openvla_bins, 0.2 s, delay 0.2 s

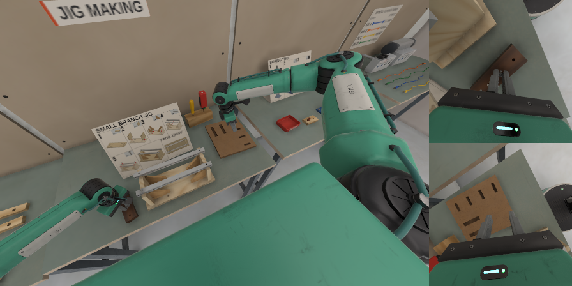R 101 -89 765, 34 55 76, 9 79 -61, 38. L -418 298 687, 0 61 79, -33 75 -58, 10. Base. Camera 766, 0 -61 -79

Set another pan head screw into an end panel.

128 128 128 128 128 128 89 130 106 106 128 143 147 0 128 128 128
